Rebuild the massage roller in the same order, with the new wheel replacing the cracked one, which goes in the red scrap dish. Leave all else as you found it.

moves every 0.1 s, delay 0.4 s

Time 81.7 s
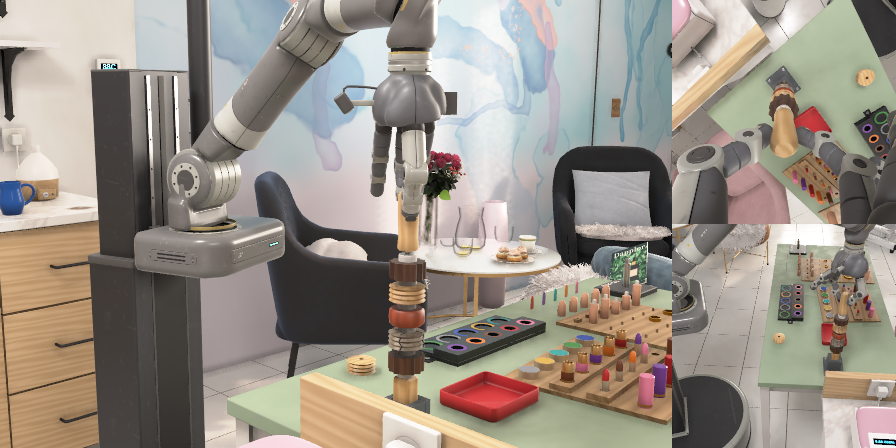C511 R527545519500600500487500599021t500477674i530614666m500521676r470612667e493481612

R500498500500448499500i500492504
R500499500500448499500
R499498500500447500500i500496502m500446464r500497501
R500498499500447500500i500496502r500496502
R500499499500447499500
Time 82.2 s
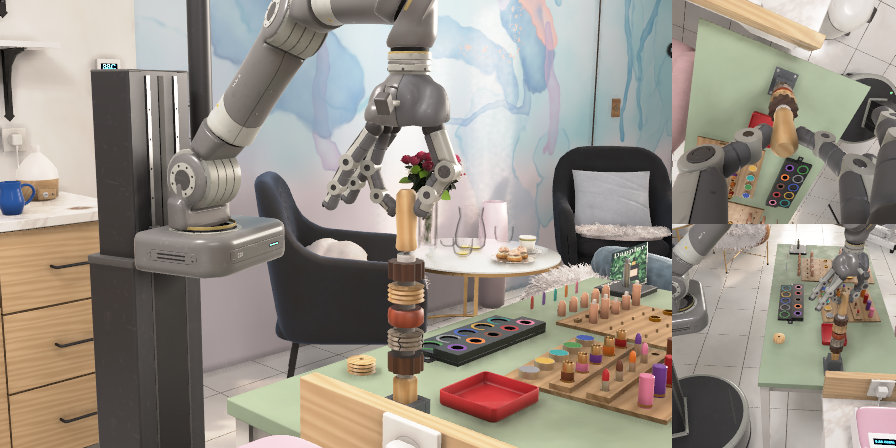C511 R527545519500600500409499541021t500477674i530602673m500521676r470604672e487478609

R500499500500448499500r500496502
R500498501500449500500
R500498500500450500500
R500499500500450500500
R500499500500450500500t500535482r500498500
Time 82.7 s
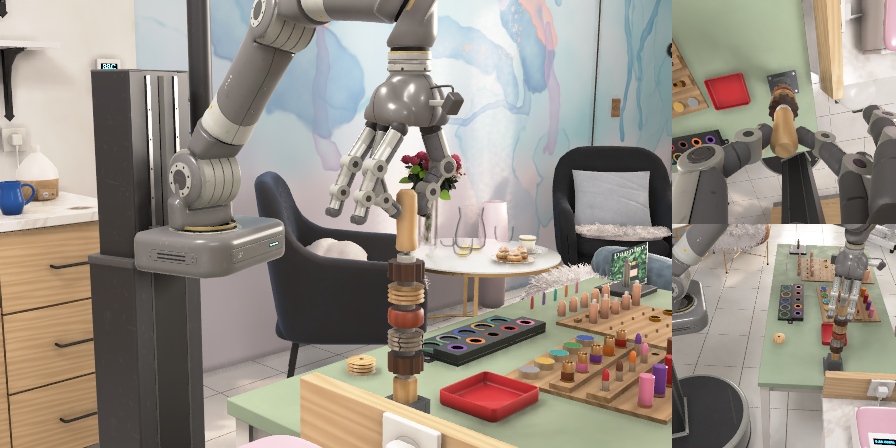C511 R526545518500600500423500436021t500477674i530595676m500521676r470598675e480476605

R500499500500450500500
R500499500501450500500
R500498501501450500500
R500498501500450500500
R500499501500450500500
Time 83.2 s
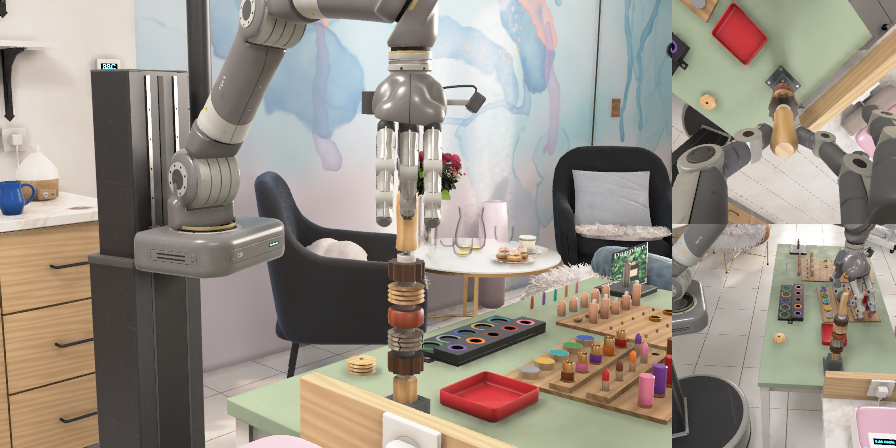C511 R527545518500600499499499400021t500477674i530595677m500521676r470595676e476475604

R500499501500450500500
R500498500500450500500
R500498500500450500500
R500499501500450501500
R499499501500450501500
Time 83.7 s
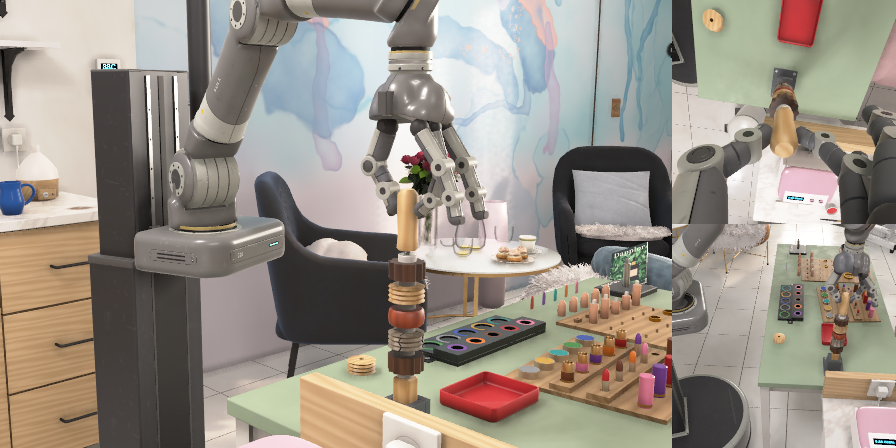C511 R527545518500600500587500451021t500477674i530595677m500521676r470594676e472474601

R499499501500450500500
R500499501500450500500
R500498500500450501500
R500498500500450501500
R499498500500450500500
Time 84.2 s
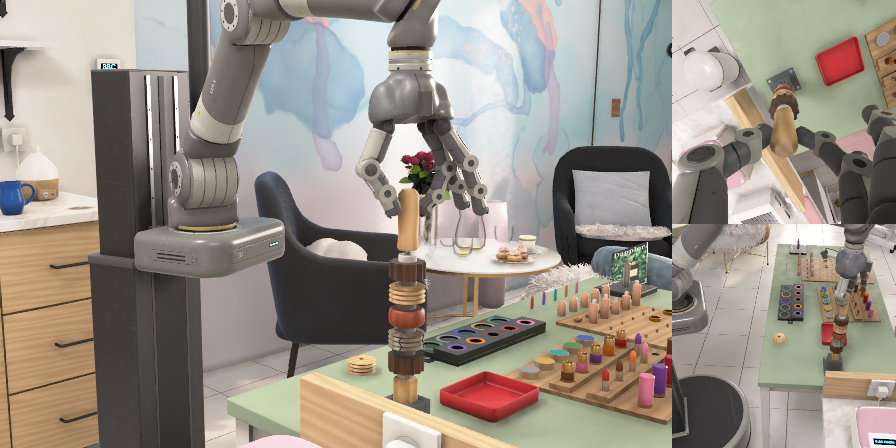C511 R527545519500600500594500534021t500477674i530595677m500521676r470594676e469474599

R499499501500450500500
R500500501500461500500
R500498500500482500500
R500495500500496500500
R500494500
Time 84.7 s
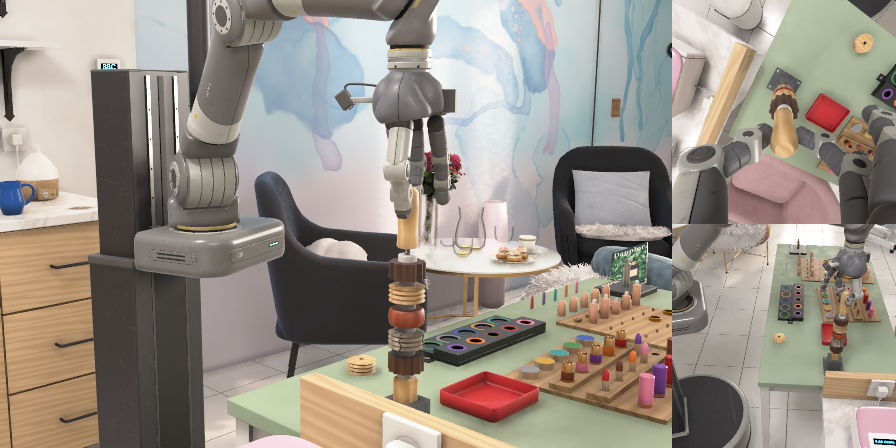C511 R527544519500600500526500597021t500477674i530595677m500521676r470594676e465475596

R500496500
R500498501
hold
hold
hold
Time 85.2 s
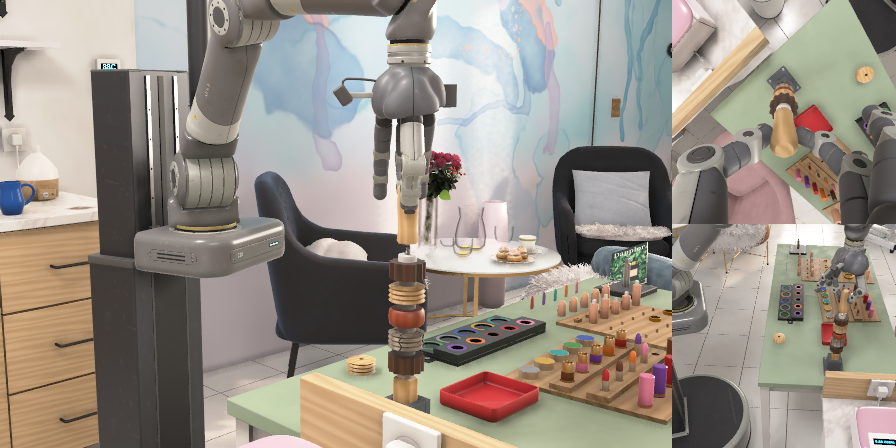C511 R527542519500600500500500600021t500477674i530595677m500521676r470594676e464475596

R500494500e498501497
R500487500e496501495
R497484501500502500500e496499499
R493486504500504500500
R487498510500507500500
R481512513500511500500
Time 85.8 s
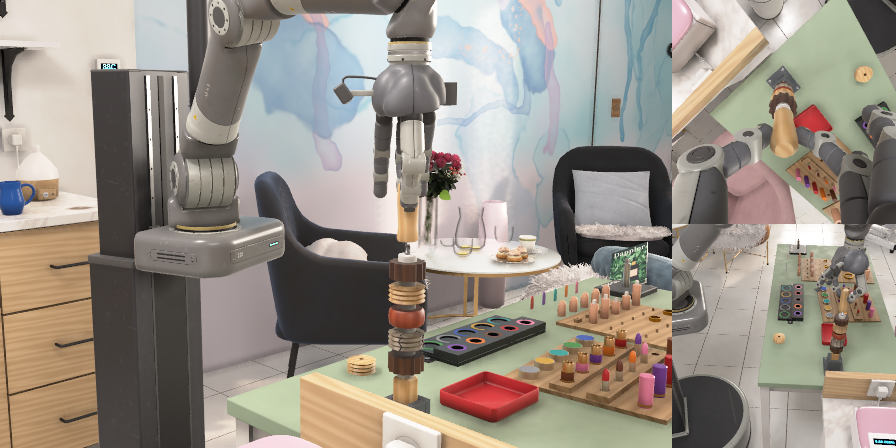C511 R527541519500600500500500600021t500477674i530595677m500521676r470594676e463475595

R477524516500514500500t500535483m500446463
R475533518501515500500
R474538519501516500500
R475540518500515500500
R479542515500512500500
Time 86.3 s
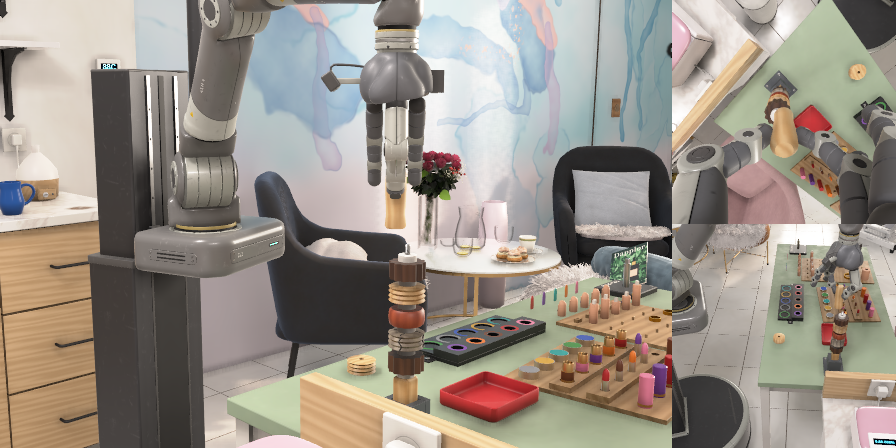C511 R520540523500600500514500599021t500477674i530595677m500521676r470594676e457469602

R482545513500511501500
R485548510500509501500
R489549508500506500500
R492549506500504500500
R494549503500503500500
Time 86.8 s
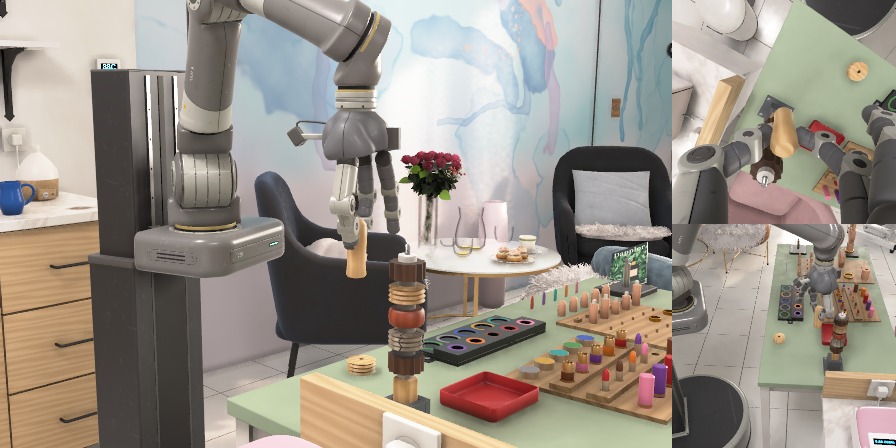C511 R507563533500600500540500592021t500477674i530595677m500521676r470594676e452464609

R497550502
R499549501
R500546501
R500541500
R500529500
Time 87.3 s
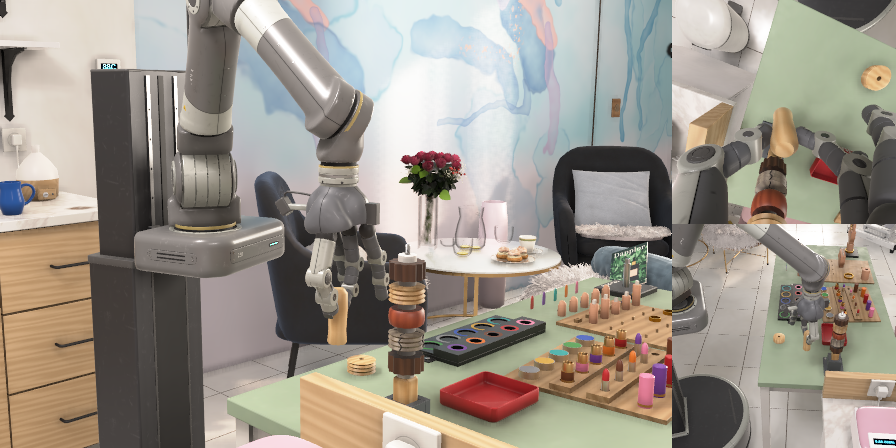C511 R503590536499600500549500587021t500477674i530595677m500521676r470594676e454468602

R500518500
R499511500
R499509501
R500505500
hold
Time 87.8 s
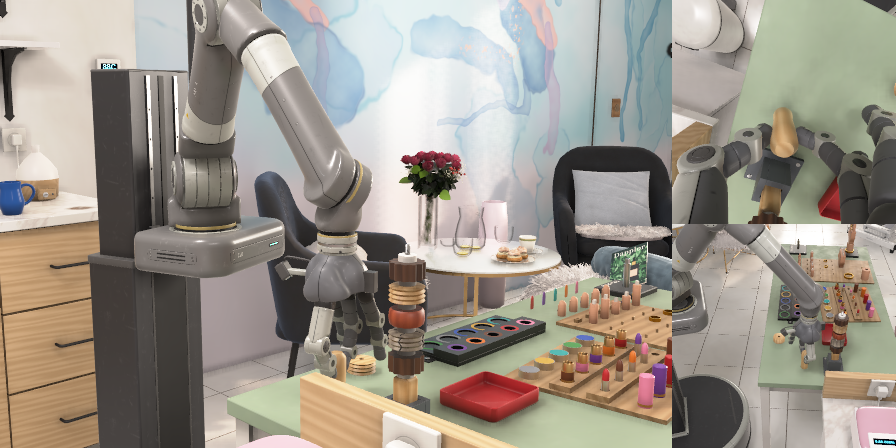C511 R502611537499600500549500587021t500477674i530595677m500521676r470594676e458475593

hold
R500501500500501500500t500518493m500469485
Rt500499500m500499500
Rt500499500m500501500
Rt500498500m500502500
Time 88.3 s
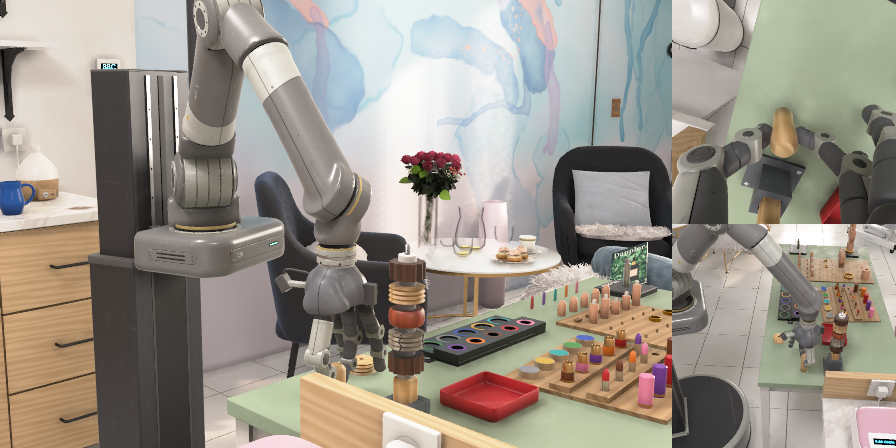C511 R502615537500600500549500587021t500477674i530595677m500521676r470594676e458476591

Rt500497500m500503500
Rt500492500i500509496m500508500r500509496
Rt500480501i500517491m500519501r500516492
R500499500t500480501i500518489m500520501r500521488
Rt500485501i500514490r500519488
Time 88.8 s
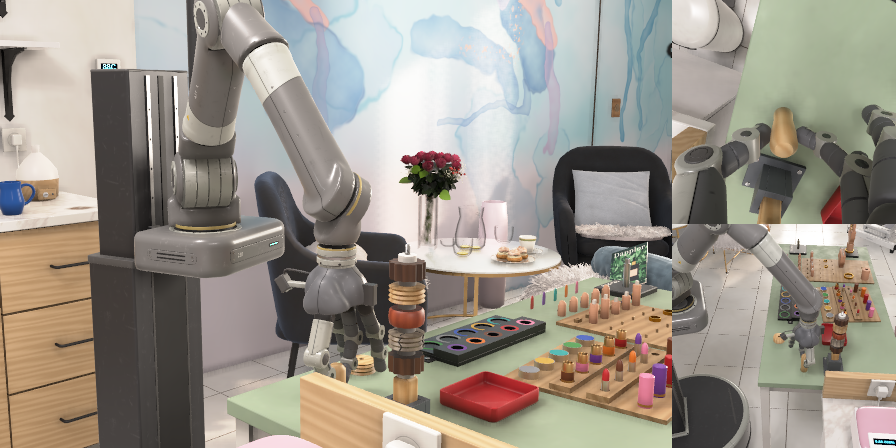C511 R502615537500600500550500587026t500474675i530595677m500523677r470594676e458476591

Ri500512491r500514489
Ri500512491r500509493
Ri500509493r500504496
R500496500r500505496
R500490500
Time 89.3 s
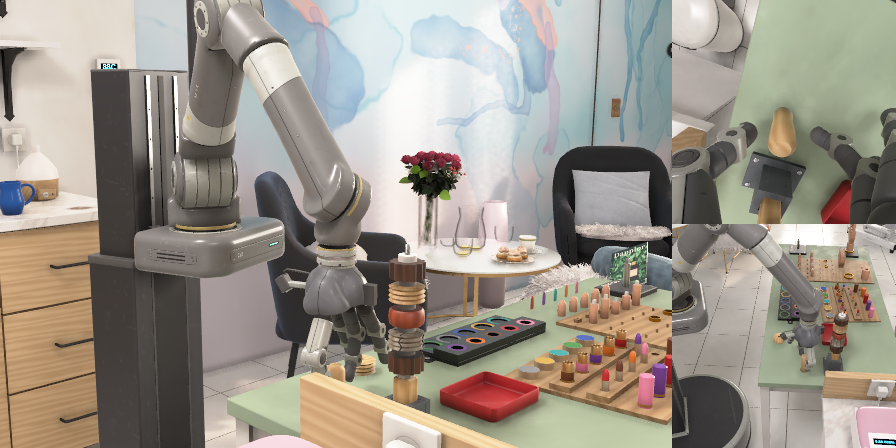C511 R502615537500600500550500587064t500455676i530612667m500543678r470615665e459476591

R500480500500501500500i500502498
R501469499500504500500
R504460497500507500500
R508454495501509500500
R513452492501510500500
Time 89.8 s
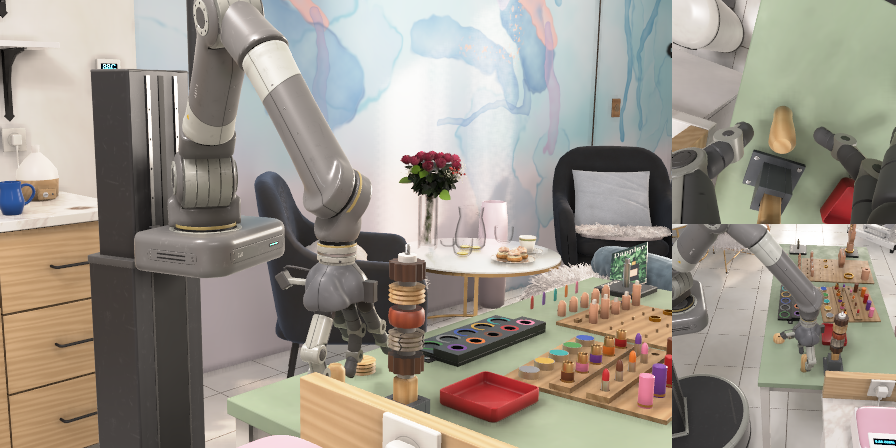C511 R502613537500600500550500587069t500453676i530623659m500545678r470623658e458475592

R516453489500510500500
R517454488500509500500
R519455486500509500500
R521456485500510501500
R523458484501510501500
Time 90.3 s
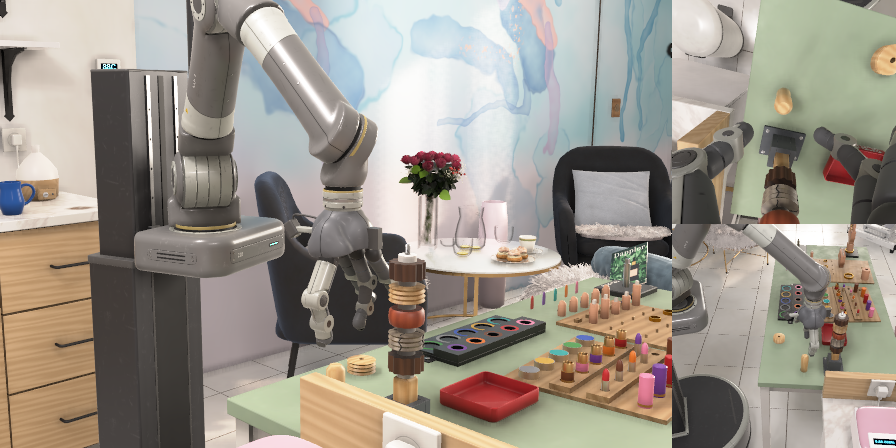C511 R506591534500600500561500579069t500453676i530623659m500545678r470625657e456469601

R524462484500510500500
R523469483500512500500
R521485485500514500500
R518506487500514500500
R512526491500513500500
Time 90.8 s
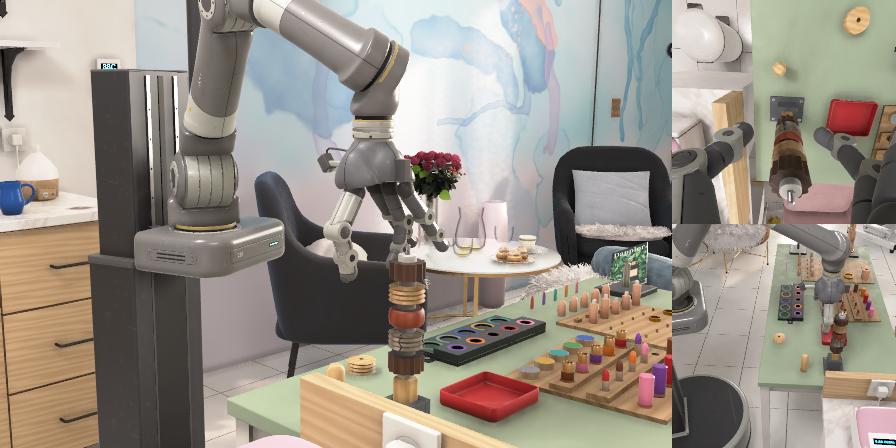C511 R516566527500600500574500567069t500453676i530623659m500545678r470625657e460469602

R506541495500512500500
R503546498499510500500
R501541499499507500500
R500531501500505499500
R499521501
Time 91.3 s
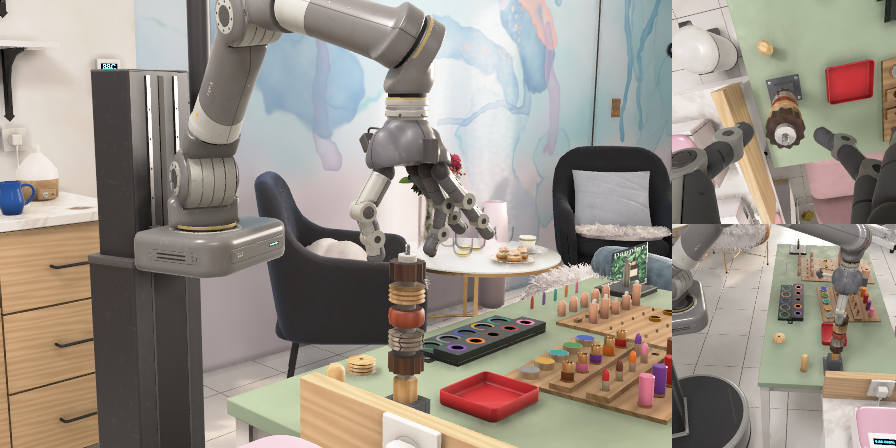C511 R527565519500600501590500544069t500453676i530623659m500545678r470625657e468477595

R499512500
hold
hold
hold
R500500500
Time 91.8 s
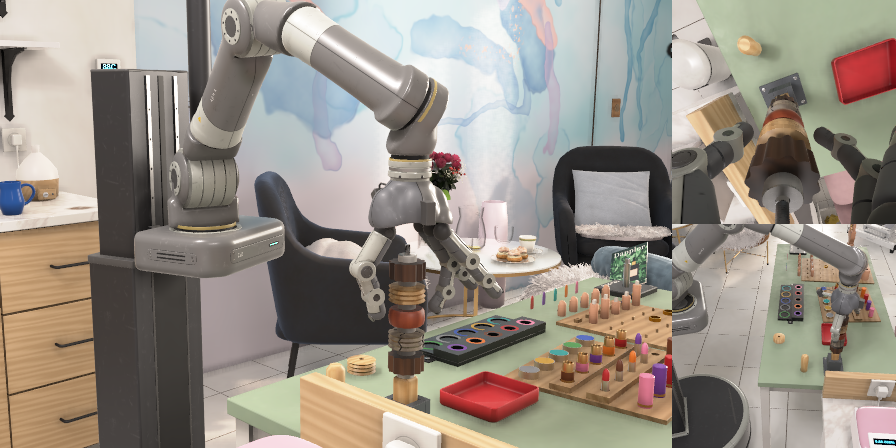C511 R527582519500600501594500534069t500453676i530622659m500545678r470625657e470480592

Rt500504500i500502498m500496500
Rt500512500m500488500
Rt500512500
Rt500512500m500488500
Rt500504500m500498500
Rt500505499i500502498m500493499r500498502
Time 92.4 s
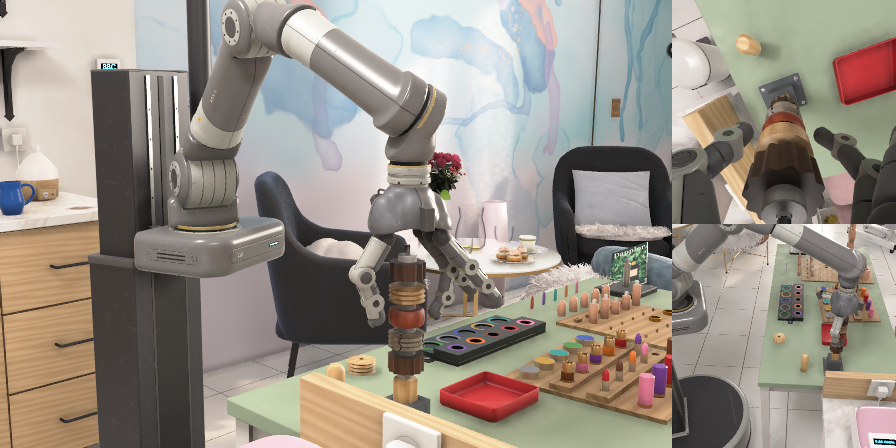C511 R527583519500600500594500535066t500454676i530622659m500544678r470625657e470480592

Rt500509497i500498501m500485496r500494505
Rt500514496i500495504m500477493r500493506
R500499500i500493506r500492506
R500494500499500500500t500515496i500494504m500477493r500492506
R500488501i500496503r500492506
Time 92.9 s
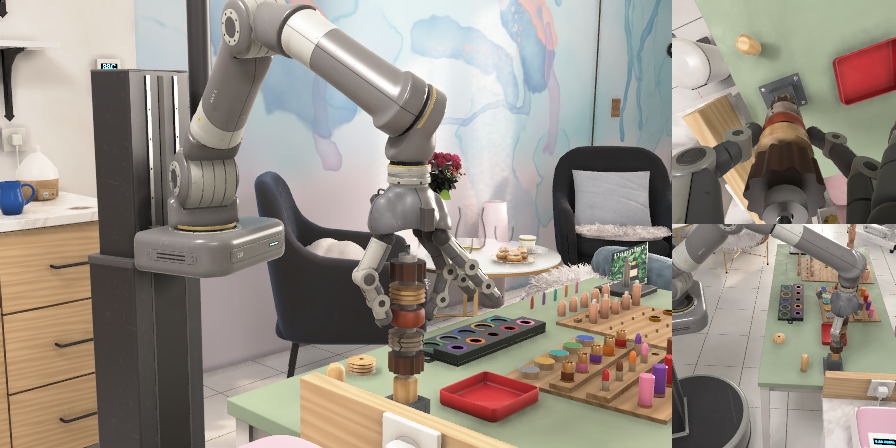C511 R527583519500600500594500535047t500464676i530621660m500535678r470625657e470480592

R500479501i500496503r500492505
R500471500i500494504r500492505
R500465500i500497502r500492505
R501462501r500492505
R500461501i500499500r500492505
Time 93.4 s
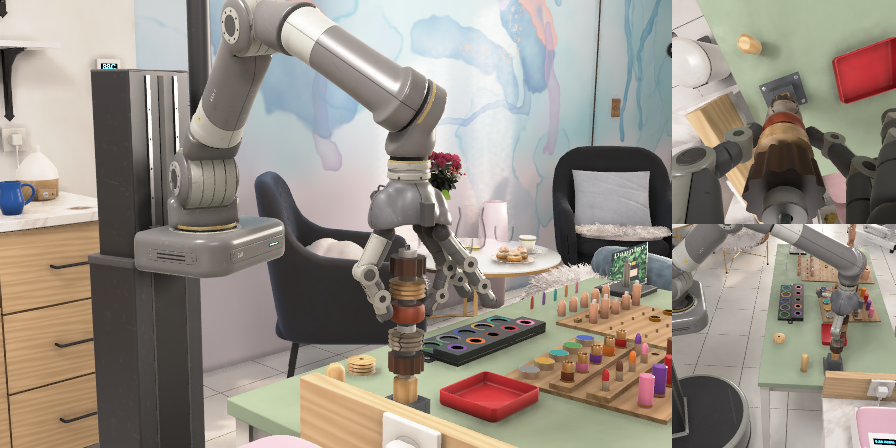C511 R527580519500600500594500535044t500465676i530611668m500532678r470613666e470479593

R500462500
R500463500
R500467502i500496502r500499500
R498479508i500494503
R495494515
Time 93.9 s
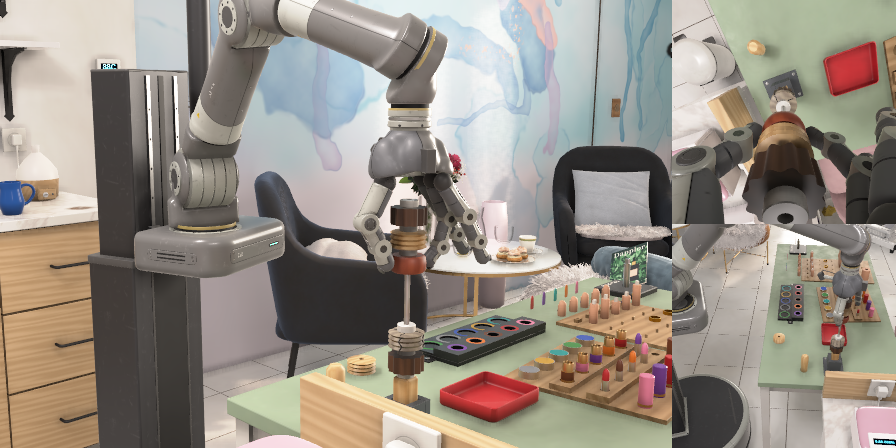C511 R527562519500600499594500535044t500465676i530607671m500532678r470601674e468475597

R491510525i500495502r500498501
R489522532i500496502r500497501
R488530535i500496502
R488534535
R488536534
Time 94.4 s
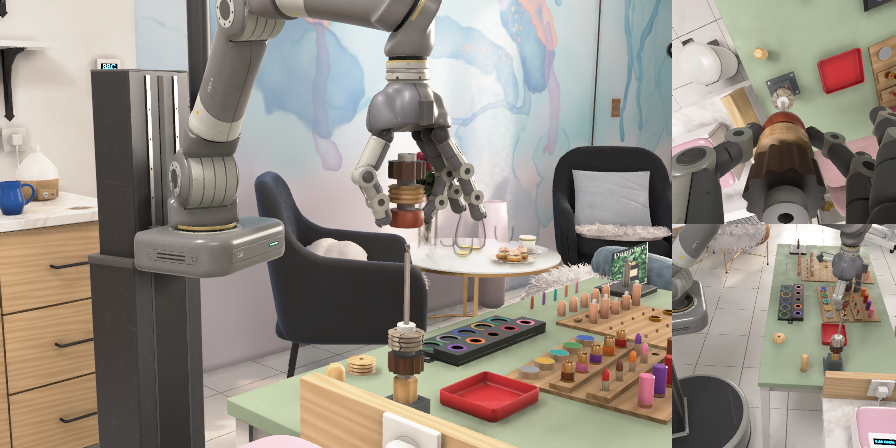C511 R526548522500600500594500535044t500465676i530601674m500532678r470598675e466472601

R489537533
R490538531
R490540528e495497504
R491542525
R492544522
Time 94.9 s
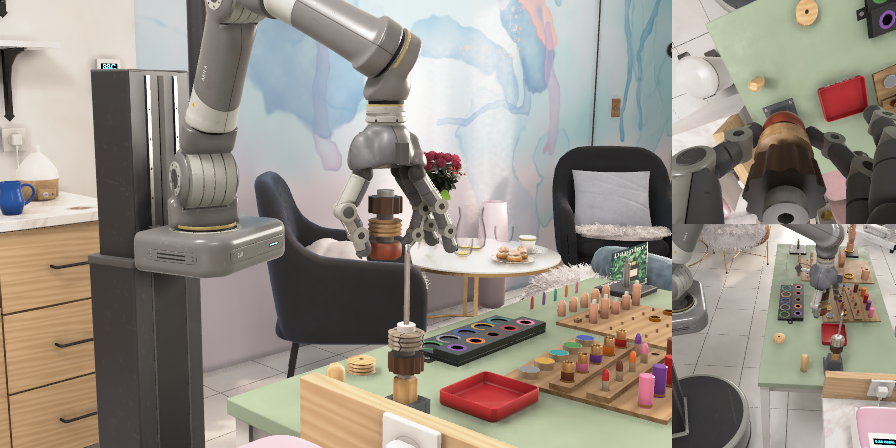C511 R519567543500600499594500535044t500465676i530596676m500532678r470595676e459463614

R494546518
R495548514
R496549510
R497548507
R498545504
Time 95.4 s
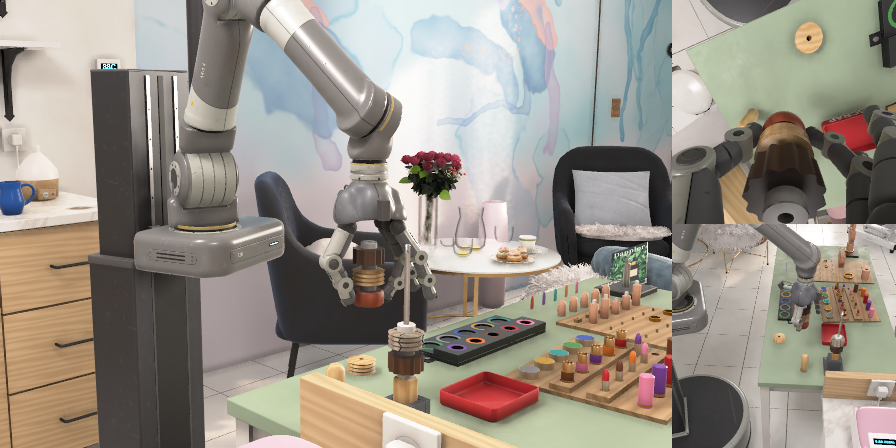C511 R515588556500600499594500535044t500465676i530596676m500532678r470595676e459463615

R499540502
R500528500
R500517500
R500510500
R500508500
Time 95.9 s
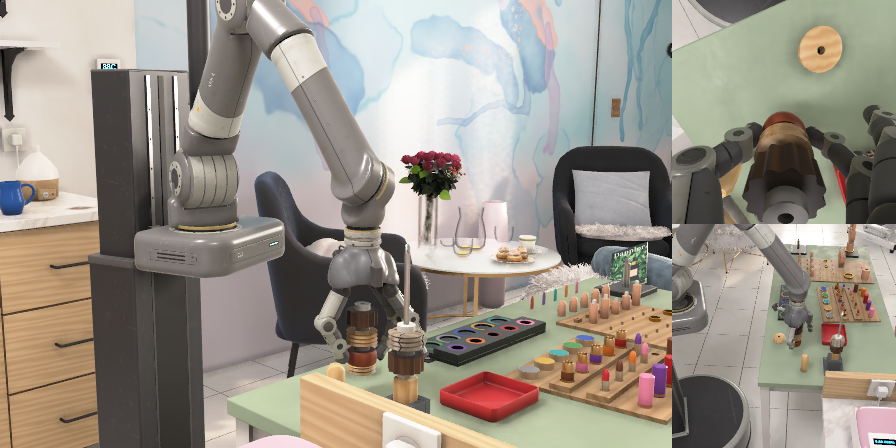C511 R513617561500600500594500534044t500465676i530596676m500532678r470595676e469472602

R500504500
hold
hold
R500500500
Rt500511497i500499500m500483495r500499500
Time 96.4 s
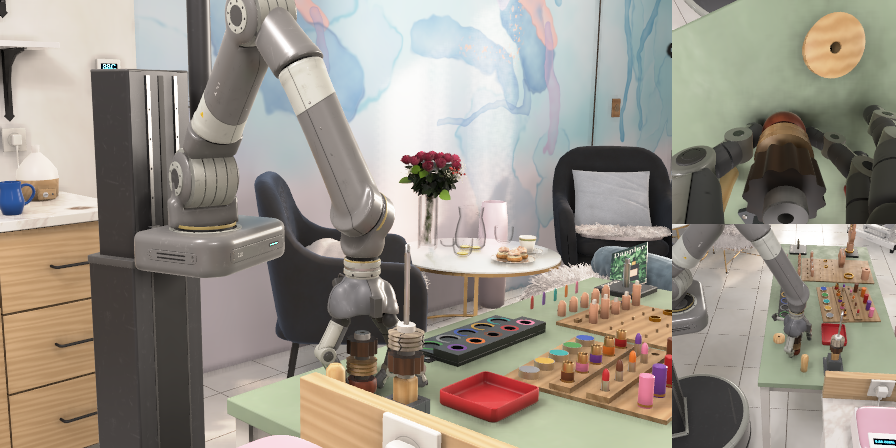C511 R513626561500600500594500535044t500465676i530596676m500532677r470595676e471475599

Rt500504499m500494499r500499500
Rt500499500i500501500m500501500r500501500
Rt500498500i500501500m500502500r500501500
Rt500497500m500503500
Rt500496500m500504500
Rt500488500i500514492m500511500r500514492
Rt500490500i500517490m500509500r500519489
Ri500516490r500520488
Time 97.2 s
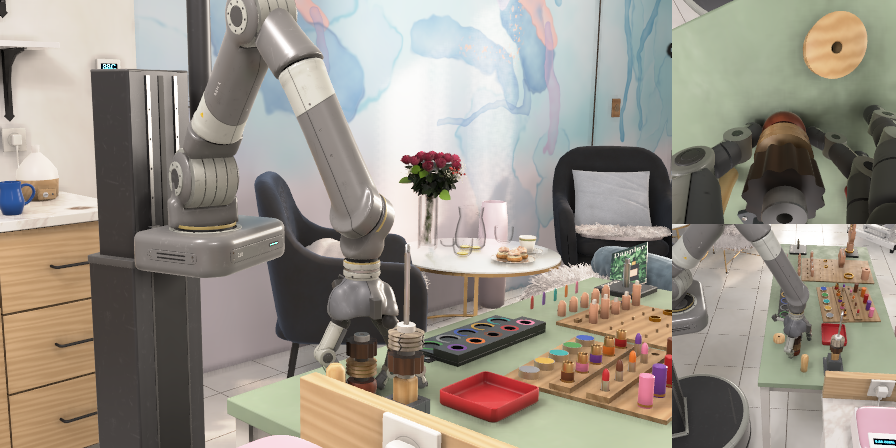C511 R513626561500600500594500535049t500463676i530596676m500535678r470596676e471475599

Rt500497500i500516489m500503500r500517488
Ri500513490r500511491
R500494500i500510492r500508494
R500487500
R500479499497503499500i500504496
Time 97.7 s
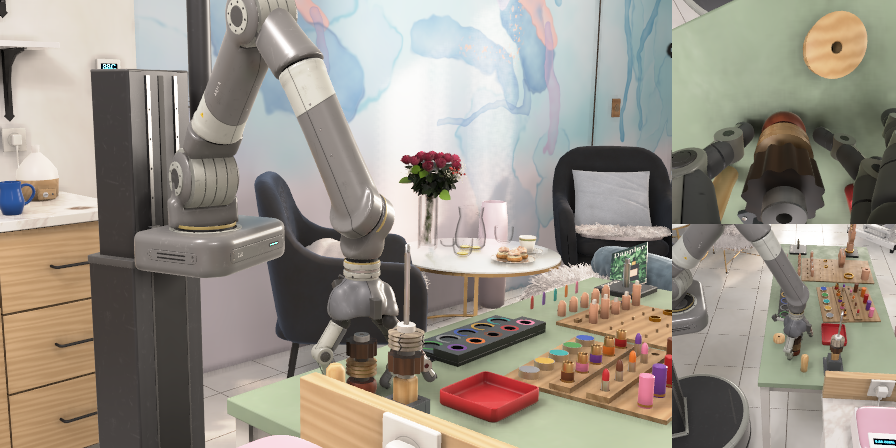C511 R513626561500600500594500535068t500453676i530612667m500544678r470614665e471475599

R501473497494506498500
R505469489492509498500
R509467479490511497500i500504496
R512467471488512497500i500503497
R514468466487512498500
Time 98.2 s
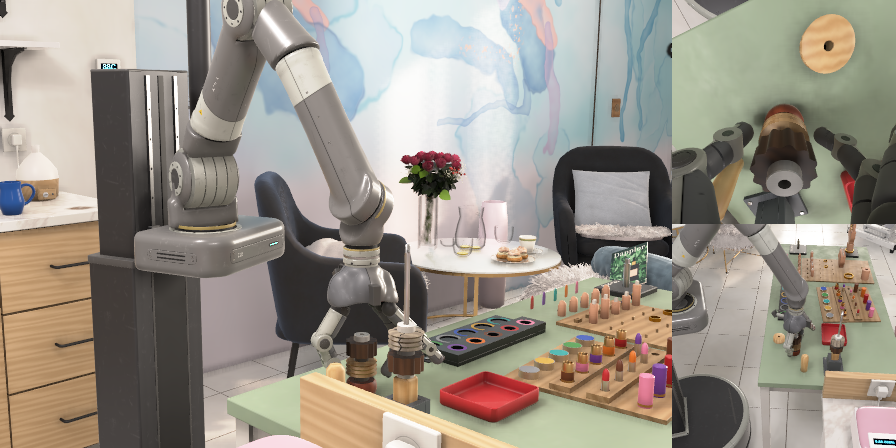C511 R513619560501600496595500532069t500453676i530622659m500545678r470624657e469472603

R516471464487512499500
R516473462488512499500
R516474461487512500500i500503497
R515475463487512500500
R514480468488510501500
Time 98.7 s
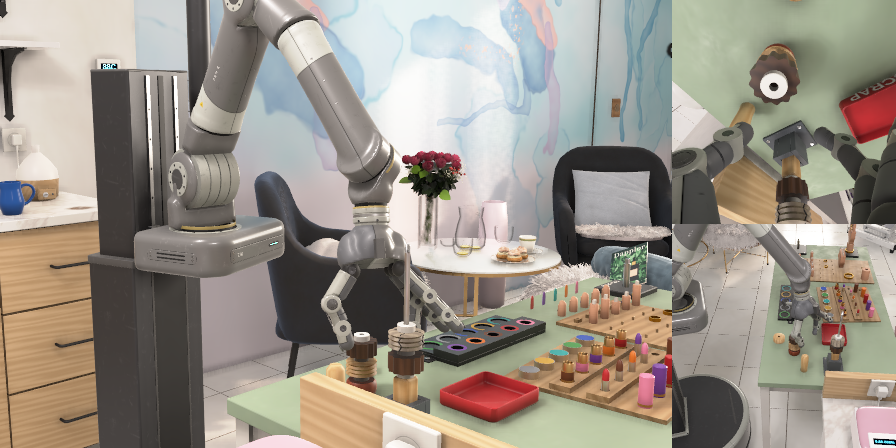C511 R520600544502596473600500508069t500453676i530621660m500545678r470624657e470466616

R511487473490508501500i500503497
R506498481493506501500
R502506488495504501500i500503497
R500510491i500503497
R499511493i500503497
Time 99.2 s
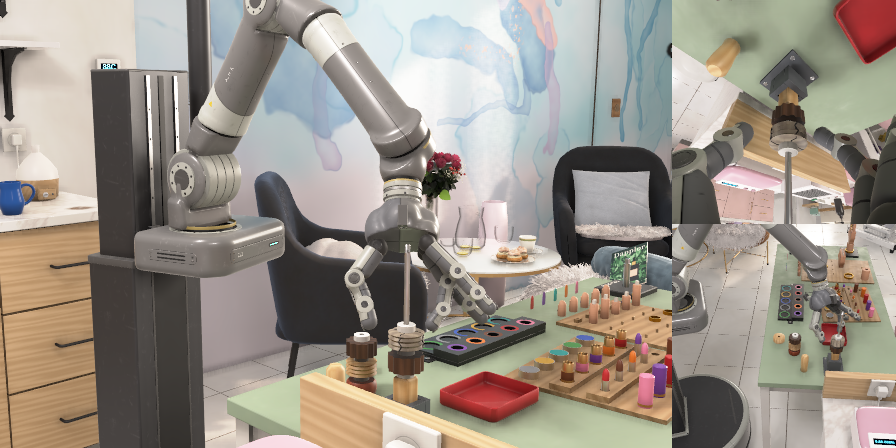C511 R527587525494589454599500487069t500453676i530619662m500545678r470624657e480469618

R499508496i500503497
hold
Ri500505496
hold
Rt500504500i500509492m500496500
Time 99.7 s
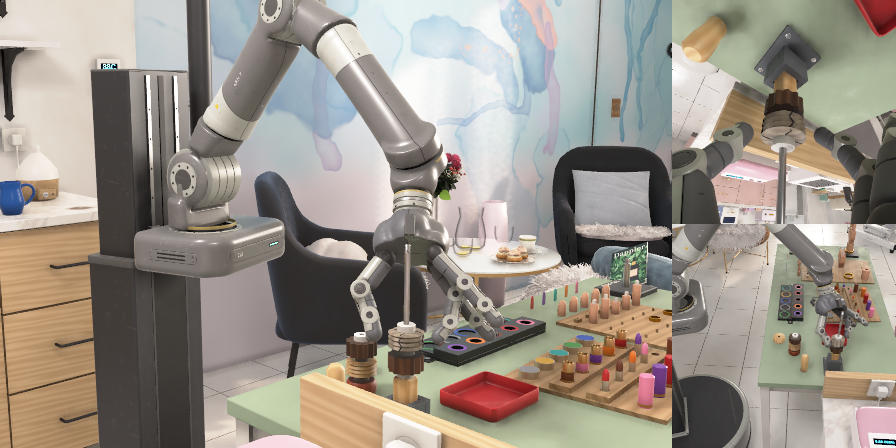C511 R527592520491587451599500483069t500453676i530617664m500545678r470624657e484472617

Rt500512500m500488500
Rt500512500i500504496
Rt500512500m500488500
Rm500494500
Rt500503499i500503497m500496499r500498501
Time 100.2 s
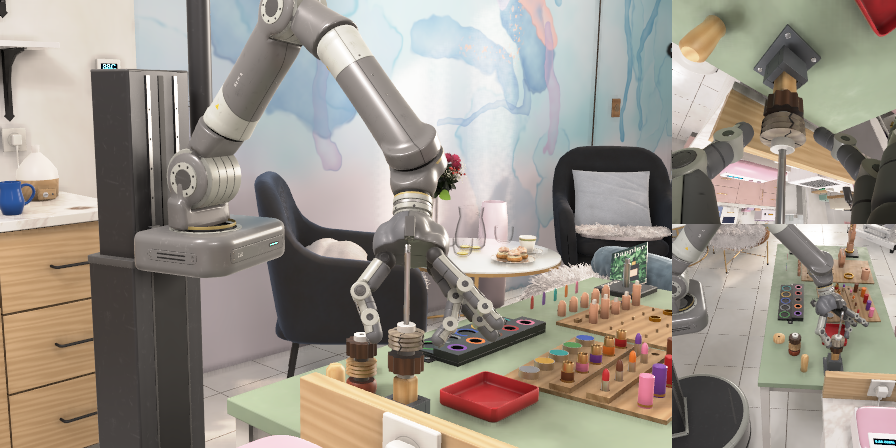C511 R527592520492586451599500484067t500454676i530621660m500544678r470624657e485473616

R499499500t500503499i500499501m500493498r500494505
R499494500500501500500i500496503r500493506
R500488500501501499500t500506499i500494504m500491498r500492506
R500484499504501499500i500494504r500492506
R499483498508501499500i500492505r500492506
